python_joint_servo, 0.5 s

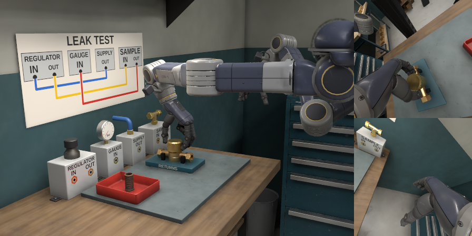R joints -48 62 43 96 -43 -98 -15, 549 -86 184, 0 0 -100, 100 0 0, 96, tips 15 -12 123, 21 106 124, 4 106 125, -13 107 122, -28 104 102. L joints 29 89 -92 38 106 -108 -141, 563 286 89, 18 10 -98, 86 46 21, 50, tips 14 -12 124, 24 -77 126, 6 -77 126, -10 -43 56, -22 -42 51. Torso joints 571. Base. Camera -306 997 427, 75 -62 -22, -64 -77 -2
right.servo_j([-0.832, 1.079, 0.744, 1.669, -0.752, -1.717, -0.270])
right.gripper.move(0.096)
right.move_thumb(0.015, -0.012, 0.123)
right.move_index(0.021, 0.106, 0.124)
right.move_middle(0.004, 0.106, 0.125)
right.move_ring(-0.013, 0.107, 0.122)
right.move_little(-0.028, 0.104, 0.102)
left.servo_j([0.502, 1.555, -1.604, 0.663, 1.858, -1.879, -2.453])
left.gripper.move(0.050)
left.move_thumb(0.014, -0.012, 0.124)
left.move_index(0.024, -0.077, 0.126)
left.move_middle(0.006, -0.077, 0.126)
left.move_ring(-0.010, -0.043, 0.056)
left.move_little(-0.022, -0.042, 0.051)
torso.move(0.571)
base.move(0.000, 0.000, 0.000)

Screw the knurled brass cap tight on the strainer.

right.servo_j([-0.834, 1.073, 0.748, 1.671, -0.748, -1.713, -0.269])
left.servo_j([0.724, 1.508, -1.515, 0.912, 1.915, -1.530, -1.476])
left.gripper.move(0.063)
left.move_thumb(0.015, -0.007, 0.124)
left.move_index(0.024, -0.086, 0.126)
left.move_middle(0.007, -0.086, 0.125)
left.move_ring(-0.010, -0.041, 0.064)
left.move_little(-0.021, -0.039, 0.057)
torso.move(0.574)
